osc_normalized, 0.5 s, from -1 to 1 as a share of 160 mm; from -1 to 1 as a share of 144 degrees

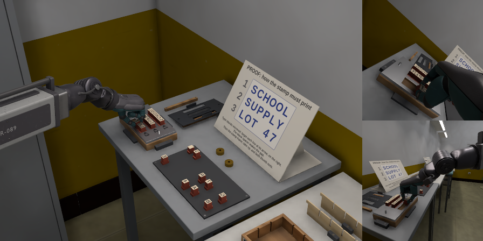R 628 269 54, 19 2 -98, 97 12 19, 0, tips 16 36 121, 16 62 122, 7 33 70, -8 29 64, -17 31 56. Base. Camera 237 -1026 963, 32 76 -56, 91 -41 -4

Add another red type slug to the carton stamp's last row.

[0.014, -0.001, -0.040, -0.006, 0.067, 0.000, 1.00, 0.000, 0.000, 0.000, 0.000, 0.000, 0.000, 0.000, 0.000, 0.000, 0.000, 0.000, 0.000, 0.000, 0.000, 0.000, 0.000, 0.000, 0.000]
